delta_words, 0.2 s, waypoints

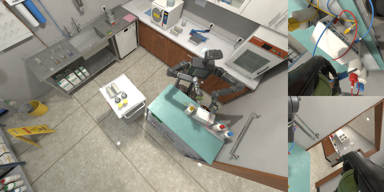R 590 1114 441, -11 81 -58, 39 -50 -77, 71, tips 15 -12 123, 16 105 124, 6 43 74, -10 40 66, -21 39 60. L 867 1254 359, 59 28 -76, 58 -80 15, 0, tips 17 -37 106, 19 -53 108, 6 -45 63, -11 -43 56, -22 -42 51. Base. Camera 1513, 0 91 40, 100 -1 0

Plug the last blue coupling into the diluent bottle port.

R right 1 tipaway 0 close 1t500500500i500500500m500500500r500500500l500500500 L right 15 up 13 near 37 tipnear 6 cw 2 tipleft 4t503486492i503513491r500500500l501500501 B500500500
